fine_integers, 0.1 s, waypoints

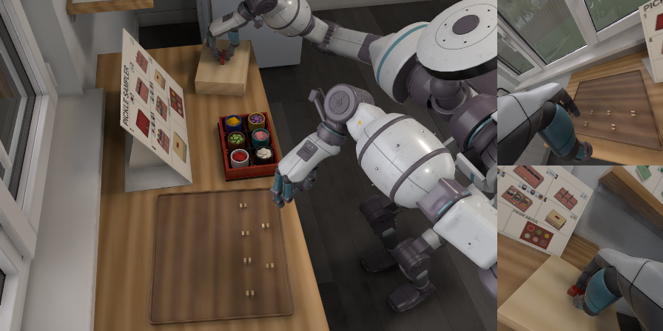R 545 -617 84, 6 -2 -100, 88 -47 6, 8, tips 21 42 153, 29 70 155, 5 71 154. L 644 78 191, 0 1 -100, -97 -25 -1, 41, tips 22 -16 153, 21 -100 155, 9 -55 93. Base. Camera 1027 670 1102, -27 -59 -76, -91 41 0
54454,-61657,8356,26516,15865,605,828,2111,4181,15321,2940,7030,15465,510,7068,15436,64379,7848,19141,-24753,19185,47,4122,2159,-1581,15340,2149,-10017,15469,887,-5469,9279,0,0,0

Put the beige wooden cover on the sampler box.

54445,-61629,10865,26409,15953,511,0,2418,6539,14519,2876,5417,14863,574,6337,15084,64434,7873,19104,-24753,19186,41,4238,2163,-1606,15349,2151,-10039,15471,889,-5398,9209,26,-2,2
